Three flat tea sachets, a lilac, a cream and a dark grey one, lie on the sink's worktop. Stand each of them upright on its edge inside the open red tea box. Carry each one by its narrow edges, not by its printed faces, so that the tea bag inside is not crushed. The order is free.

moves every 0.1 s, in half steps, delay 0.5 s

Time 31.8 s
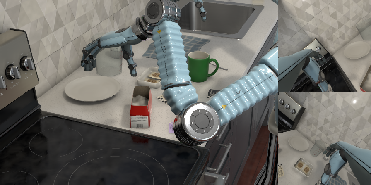C528 R541626635500600500409500542108t516523626i525655627m507655627r489656622l472656603e610606681 L482634547500600500591500458108t516477626i525345627m507345627r489344622l472344603e534643482

hold
Li499500500m500502500
Li497500500m499522502r500512503l500503502
Li494500500m498556492r499548501l502530515
Li493500500m500571471r500578477l507571508
Lm502557455r502572450l509585471
Lr502539454l504555448
Li499500500l501519460
Lt500501500m500502495r501501496l500502481
Lr500501497
Lt500500499l501500495
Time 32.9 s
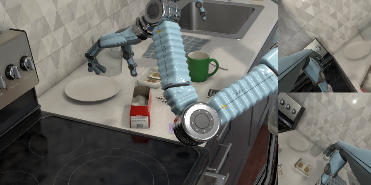C528 R541626635500600500409500542108t516523626i525655627m507655627r489656622l472656603e610606681 L482634547500600500591500458087t516477626i519345627m505403617r488398620l475383619e534643482

Lt500499500
R500502500e504496501 L500502500l501500499e507498498
Re507492501 Le511494496
Re507490501 Le514492495
Re507490501 Le514492495
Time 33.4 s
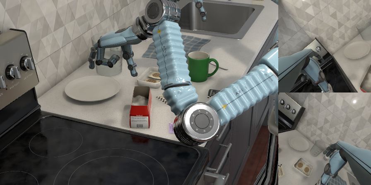C528 R541626635500600500409500542108t516523626i525655627m507655627r489656622l472656603e610606681 L482634547500600500591500458074t516478627i516345627m507431582r490437575l479439565e534643482

Re510488500 Le516490495
Re512486501 Le519488495
Re513484500 Le521486493
Re513484500 Le523486493
Re513482500 Le523484493
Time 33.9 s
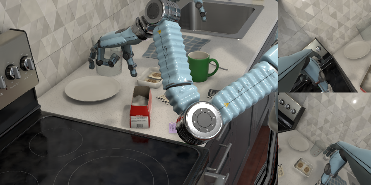C528 R541626635500600500409500542108t516523626i525655627m507655627r489656622l472656603e611605682 L482634547500600500591500458073t516477627i516345627m507431582r490437572l479439563e536642482

Re513482500 Le523484493
Re511484499 Le522484494
Re511484499 Le522482494
Re511482499 Le522482494
Re511482499 Le521482496
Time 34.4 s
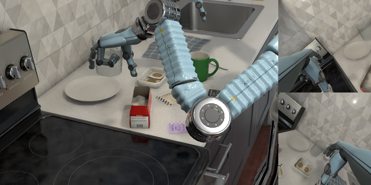C528 R541626635500600500409500542108t516523626i525655627m507655627r489656622l472656603e614601682 L482634547500600500591500458073t516477627i516345627m507431582r490437572l479439563e541638480

Re510484497 Le521482496
Re510484497 Le521480496
Re510484497 Le520480498
Re507488498 Le517484498
R501498498e506490499 L503498500e513488500
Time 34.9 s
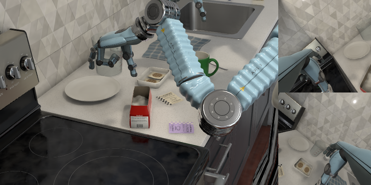C528 R541626634500600500409500541108t516523626i525655627m507655627r489656622l472656603e617596681 L482634547500600500591500458073t516477627i516345627m507431582r490437572l479439563e547633479

Re504492498 Le508490499
L500498500
R502498501e503496500 Le503494500
L500498500
hold
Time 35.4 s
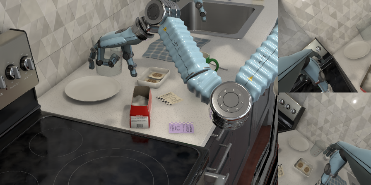C528 R541626635500600500409500542108t516523626i525655627m507655627r489656622l472656603e619592681 L482634547500600500591500458073t516477627i516345627m507431582r490437572l479439563e552628478

hold
hold
L518510503495512504500t500493500i500508500
L539526508491526505500t500491502i500512500
L559542513485540509500t500490500i500512500
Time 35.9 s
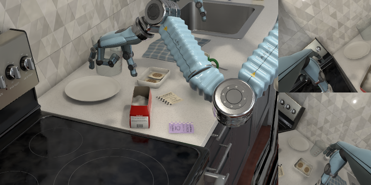C528 R541626635500600500409500542108t516523626i525655627m507655627r489656622l472656603e620590681 L482634547500600500591500458073t516477627i516345627m507431582r490437572l479439563e554626478

L572550515483548512500t500492500i500505500
L579556516483554515500t500495499i500505500
L585560515484556518500i500504500
L586560513487556520500
L586562513488556521500t500497499
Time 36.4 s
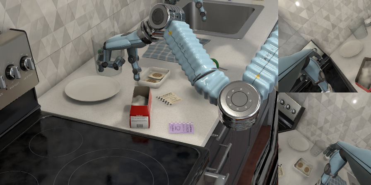C528 R541626635500600500409500542108t516523626i525655627m507655627r489656622l472656603e620590681 L487638548497600495585500447061t516470628i516355627m507431582r490437572l479439563e557627475

L586564513490558523500t500498500
R500500500 L585566511491556521500t500499500i500502500r500500499
L582572508495552519500t500497501i500505501m500501498r500500497l501500498
L575576508498546519500t500499500i500501500m501500500r500500499l501500500
L556566506500532513500t500498500i500498500m500500501
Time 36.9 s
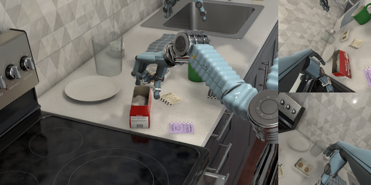C528 R541626635500600500409500542108t516523626i525655627m507655627r489656622l472656603e620590681 L508654552474596487547501412051t516464627i516362627m507431582r490437572l479439563e572626463

L538550504499520507500m500500501
L519528502500510503500
hold
hold
hold
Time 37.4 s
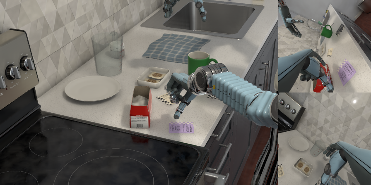C528 R541626634500600500409500542108t516523626i525655627m507655627r489656622l472656603e620590681 L529673555452588499502500400047t516462627i516364628m507431581r490437571l479439562e583620453

L500516500
L503532500e507516508
L503538500e508518509
L503536500e504514508
L502530501e499512507
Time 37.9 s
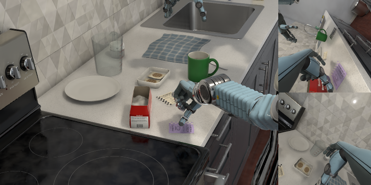C528 R541626635500600500409500542108t516523626i525655627m507655627r489656622l472656603e620590681 L532677556450587503495500400047t516461627i516362628m507431582r490437571l479439562e583619452

L500522500e499508504
Le500504503
L501506498
hold
hold
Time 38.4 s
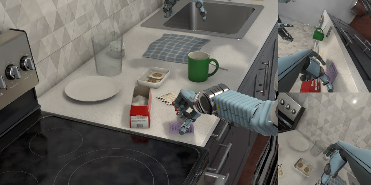C528 R541626634500600500409500542108t516523626i525655627m507655627r489656622l472656603e620590681 L533686556450587503495500400047t516461627i516362628m507431582r490437571l479439563e584622454

L501502498t500488500i501512500
L501500498
Lt500499500i500502500
L500500497t500498500i500504501m500501497r500500498l501500498
Lt499497500i500504500m500501496r500500496l501500497
Lt500495500m500501496l501500496
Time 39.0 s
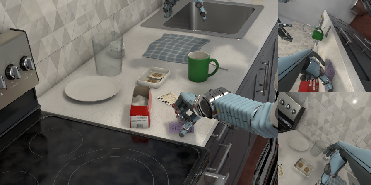C528 R541626634500600500409500542108t516523626i525655627m507655627r489656622l472656603e620590680 L533687556450586503495501400047t516461627i516362627m507431582r490437571l479439563e584623455

Lm500501496r500500496l501500497
Lt500497500i501503501m500501496l500500497
Lr500499497
L503500500500502500500m501501496
L512502497500508500500i500502500r499499500l501500501
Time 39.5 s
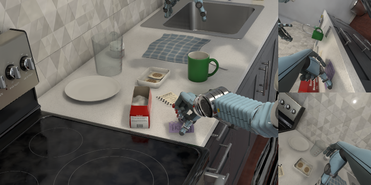C528 R541626635500600500409500542108t516523626i525655627m507655627r489656622l472656603e620590681 L533687556450587503495501400032t517451628i516373627m507431581r491438570l479439561e584623454

L526502492498516499500m501501497r499500501
L543502488498526499500t499499500i500501500m500501498r500500502l501500502
L554502486500532500500m500501499r500500502l501500502
L549502490500530500500m500501500r500500502
L537502488498522499500l501500502
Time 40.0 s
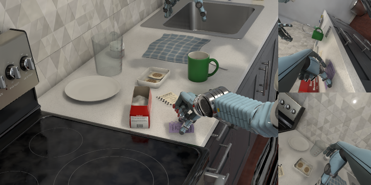C528 R541626635500600500409500542108t516523626i525655627m507655627r489656622l472656603e620590681 L533687556450587503495501400028t517447628i516376628m507431578r491437565l479439557e584623454

L529502485498518499500r500500501
L528502484498516499500m501500500r500500501
L525502487498516499500
L522502492500512497500l501500501
Lm500501500r500500501
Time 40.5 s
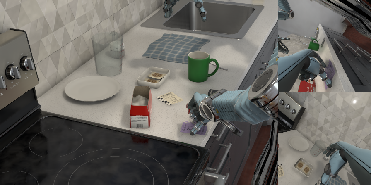C528 R541626634500600500409500542108t516523626i525655627m507655627r489656622l472656603e620590680 L544687554451586515472501404028t517447628i516376627m507431579r491437568l479439559e568605452

L504502498498502499500
Li501500500
hold
L501500498t499500500i500501500
L501498498t500501500i499500500m500500499l500500499
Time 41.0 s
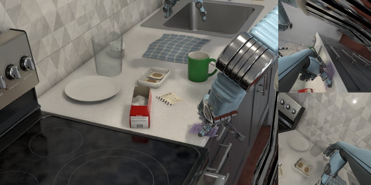C528 R541626635500600500409500542108t516523626i525655627m507655627r489656622l472656603e620590680 L550687551454586521459501409028t517447628i516376627m507430580r491437569l479439561e554591458

L500488500t500503500i500498500m500500499l500500499
L500472500500500503500t500505500i500495500m501500500l501500500
L505468494506500512500t499513499i500486500m500500501l501500501
L511478486512502524500i500487500r500500501e536496473
L513490480516502535500m500500501l500500501e538506474
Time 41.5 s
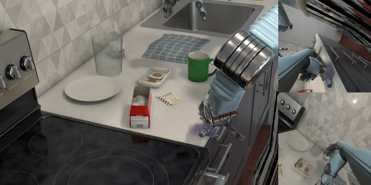C528 R541626634500600500409500542108t516523626i525655627m507655627r489656622l472656603e620590680 L551687551454586521459500409028t517448628i516375627m507431580r491437570l480439561e553591459

L511498476520500543500
L512500474521500544500l501500501
L513500477520500543500
L510502480516500535500
L508502486512500527500
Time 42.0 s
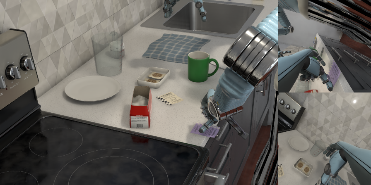C528 R541626635500600500409500542108t516523626i525655627m507655627r489656622l472656603e620590681 L552681549447581525458500409045t517458627i516363628m507431581r491437570l479439561e558588455

L505502491506502518500r499500500
hold
hold
Lt503498500i502499500
Lt510489501i506490499
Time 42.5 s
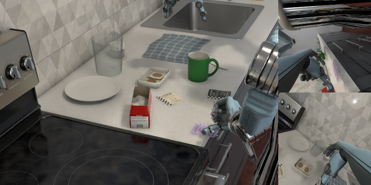C528 R541626634500600500409500542108t516523626i525655627m507655627r489656622l472656603e620590681 L554679544422550537458500409049t516461627i516360627m507431581r491437571l480439562e567594450

Lt510487502i506487497
Lt507487502i506489497
Lt503490501i504492498
Lt502490500i502495499
Lt501491500i501496500
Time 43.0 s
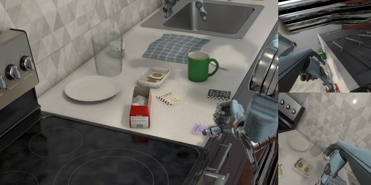C528 R541626635500600500409500542108t516523626i525655627m507655627r489656622l472656603e620590681 L554679543418543539457500410048t517460627i517360627m507431581r490437571l479439563e568596450

Lt501493500i501496500
Lt501495499i501496499
Lt500496499i500495499
Li500496499
Lt500499500i500496499
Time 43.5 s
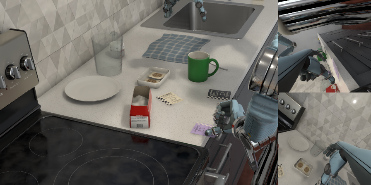C528 R541626635500600500409500542108t516523626i525655627m507655627r489656622l472656603e620590681 L554679543418543539457500410038t528442630i525344624m507431581r490437571l479439563e568596450

Li500497499
Lt500502501i500499500
L502508501496498502500i500499500
L503516502492496504500t500502500i500499500
L506524502t500498500
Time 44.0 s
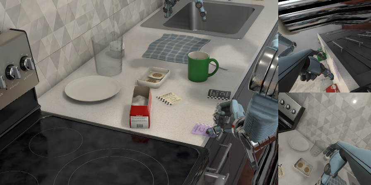C528 R541626635500600500409500542108t516523626i525655627m507655627r489656622l472656603e620590680 L554679543418543539457500410032t529432629i526336623m507431581r490437571l479439563e568596450

L504528501498498503500t500499500
L503526500t500501500
L501518498t500498500
L501510498t500499500
hold
Lt500498500
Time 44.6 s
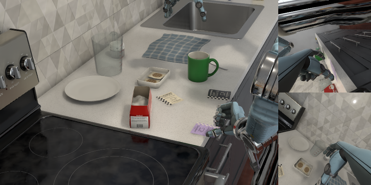C528 R541626635500600500409500542108t516523626i525655627m507655627r489656622l472656603e620590681 L554683543417542536459496409035t529434629i526333622m507431581r490437571l479439563e569598450

Lt500498500
Lt500496499i500505502
Lt500496499i501505502
Lt500493498i500505502
Lt500494498i500505502
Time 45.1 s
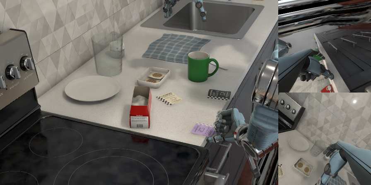C528 R541626635500600500409500542108t516523626i525655627m507655627r489656622l472656603e620590681 L555687543416542535459495409034t529432629i526333622m507431581r490437571l479439563e570602450

Li500505502
Lt500499500i500505502
Lt500501501i500505502
hold
Lt501500500i500505502
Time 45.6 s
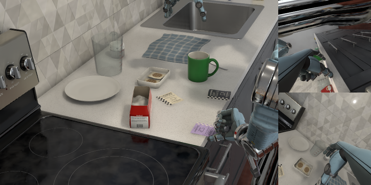C528 R541626635500600500409500542108t516523626i525655627m507655627r489656622l472656603e620590681 L555687543416542535459495409024t529425628i526339625m507431581r490437571l479439563e570602450

Lt501496499
Lt501494498
Lt501493498
hold
L499496502
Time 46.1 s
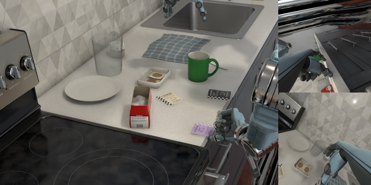C528 R541626635500600500409500542108t516523626i525655627m507655627r489656622l472656603e620590681 L555687543416542535459495409021t529425628i526344627m507431581r490437571l479439563e570602450

L491484505
L479468511500500497500
L469440514494498488500e476440499
L462414516492498478500
L461394518487496467500
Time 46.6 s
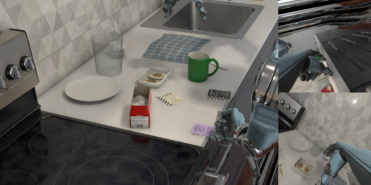C528 R541626635500600500409500542108t516523626i525655627m507655627r489656622l472656603e620590681 L555687543416542535459495409019t530422627i526343626m507431581r490437571l479439563e570602450

L465390519485496463500
L475420516489496471500
L481458511495496481500
L484476508498498486500
L482476506497498488500
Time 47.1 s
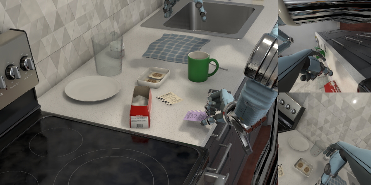C528 R541626634500600500409500542108t516523626i525655627m507655627r489656622l472656603e620590680 L547672546422553532460495409019t530422627i526343626m507431581r490437571l479439563e566589450

L484476508495498486500
L485478509495498486500
L485478509495498486500
L481478508495496486500
L480482510497496485500
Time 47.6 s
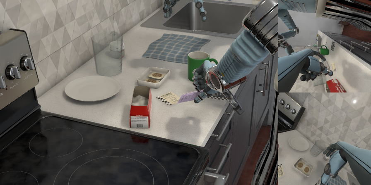C528 R541626634500600500409500542108t516523626i525655627m507655627r489656622l472656603e620590681 L542657549435572524462496408019t530422627i526343626m507431581r490437571l479439563e565569451

L479488511497496485500
L479490511495496484500
L479492511494496485500
L478492508494496485500e474480523
L478492508495496484500
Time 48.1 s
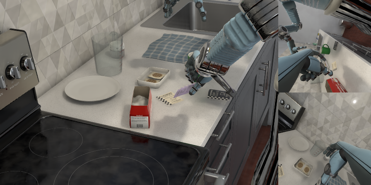C528 R541626634500600500409500542108t516523626i525655627m507655627r489656622l472656603e620590681 L537651551444581519464497407019t530422627i526343626m507431581r490437571l479439563e563564453

L480492510495496484500
L466494514493492477500
L439498526489488461500e440480567
L419502536486486449500e427492585
L412504538487482442500e427512588
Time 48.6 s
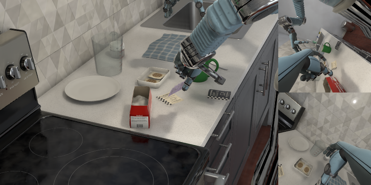C528 R541626635500600500409500542108t516523626i525655627m507655627r489656622l472656603e620590680 L532649553455589513467497406019t530422627i526343626m507431581r490437571l479439563e556558460

L415504538489482443500e433534582
L421506533492482448500e441544583
L434506527494484455500
L447504522497488465500
L466504514499492479500
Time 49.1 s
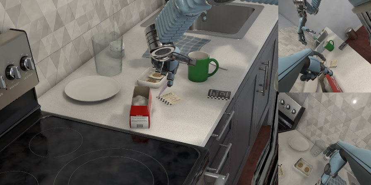C528 R541626635500600500409500542108t516523626i525655627m507655627r489656622l472656603e620590680 L518649559488599502475498403019t530422627i526343626m507431581r490437571l479439563e543553474

L486502505
L497498500500498500500
hold
hold
L501516498
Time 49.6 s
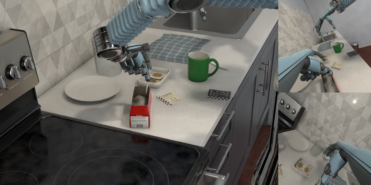C528 R541626635500600500409500542108t516523626i525655627m507655627r489656622l472656603e620590680 L502650567531595497487501401019t530422627i526343626m507431581r490437571l479439563e528563496

L502534497
L501550498
L500556500
L500554500
L500546500
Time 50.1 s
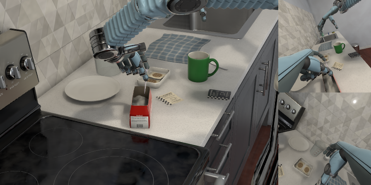C528 R541626635500600500409500542108t516523626i525655627m507655627r489656622l472656603e620590680 L502651567532595497489501401019t530422627i526343626m507431581r490437571l479439563e527565498

L501536498
L503530500
L500524500
L500520500500502500500
L503520500t498496499
